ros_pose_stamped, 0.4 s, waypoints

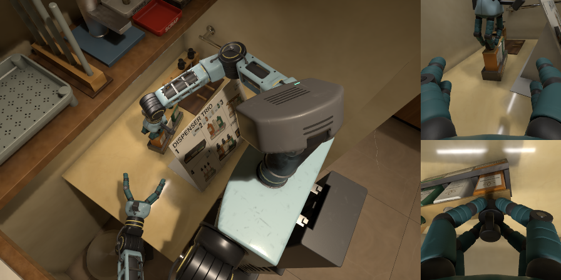R 510 -100 146, 17 -5 -98, 5 100 -4, 9, tips 19 -12 130, 19 14 130, -19 13 130, -19 -12 130. L 407 98 165, 44 -90 -7, -89 -43 -13, 112, tips 19 66 131, 19 -66 131, -19 -66 131, -19 66 131. Base. Camera 85 240 1099, 20 -40 -90, -85 -52 4
right_pose: {position: {x: 0.5095, y: -0.0998, z: 0.1461}, orientation: {x: 0.024, y: 0.996, z: -0.025, w: 0.085}}
right_gripper: {position: 0.0095}
right_thumb: {thumb_x: 0.0188, thumb_y: -0.0121, thumb_z: 0.1302}
right_index: {index_x: 0.0186, index_y: 0.0136, index_z: 0.1299}
right_middle: {middle_x: -0.0186, middle_y: 0.0127, middle_z: 0.1298}
right_ring: {ring_x: -0.0186, ring_y: -0.0115, ring_z: 0.1303}
left_pose: {position: {x: 0.4075, y: 0.0981, z: 0.1645}, orientation: {x: 0.593, y: -0.428, z: 0.602, w: 0.321}}
left_gripper: {position: 0.1117}
left_thumb: {thumb_x: 0.0186, thumb_y: 0.0661, thumb_z: 0.1310}
left_index: {index_x: 0.0186, index_y: -0.0662, index_z: 0.1310}
left_middle: {middle_x: -0.0186, middle_y: -0.0662, middle_z: 0.1310}
left_ring: {ring_x: -0.0186, ring_y: 0.0662, ring_z: 0.1310}
base: {forward: 0.0000, left: 0.0000, turn_left: 0.000}

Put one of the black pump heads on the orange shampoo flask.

right_pose: {position: {x: 0.5096, y: -0.0999, z: 0.1443}, orientation: {x: 0.080, y: 0.995, z: -0.019, w: 0.059}}
right_gripper: {position: 0.0173}
right_thumb: {thumb_x: 0.0191, thumb_y: -0.0156, thumb_z: 0.1304}
right_index: {index_x: 0.0186, index_y: 0.0170, index_z: 0.1300}
right_middle: {middle_x: -0.0186, middle_y: 0.0160, middle_z: 0.1300}
right_ring: {ring_x: -0.0186, ring_y: -0.0151, ring_z: 0.1305}
left_pose: {position: {x: 0.4081, y: 0.0980, z: 0.1644}, orientation: {x: 0.593, y: -0.428, z: 0.602, w: 0.320}}
base: {forward: 0.0001, left: 0.0000, turn_left: 0.000}
